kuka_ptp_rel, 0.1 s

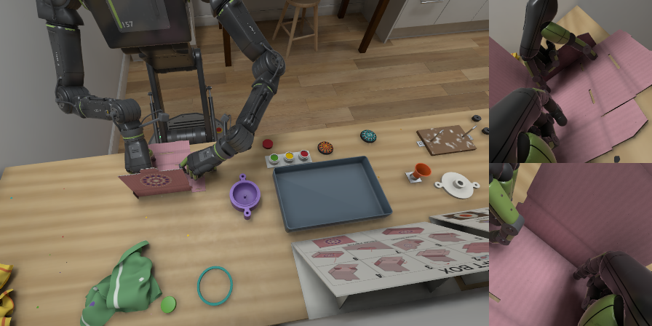R joints 31 15 -50 103 6 -86 49, 485 -41 13, 1 0 -100, 100 5 1, 70, tips 17 -13 122, 15 101 125, 6 44 74, -10 40 66, -21 39 60. L joints 45 35 -53 77 98 -63 -66, 496 108 7, 2 -21 -98, -8 97 -21, 34, tips 15 -14 111, 15 -81 113, 6 -43 74, -10 -40 66, -21 -39 60. Torso joints 371. Base. Camera 920 207 749, -51 7 -86, 14 99 0

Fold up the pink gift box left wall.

R: GRIP(55.1)
L: PTP_REL {A1 0.02, A2 -0.19, A3 -0.06, A4 -0.12, A5 -0.11, A6 0.07, A7 0.04}
L: GRIP(37.5)
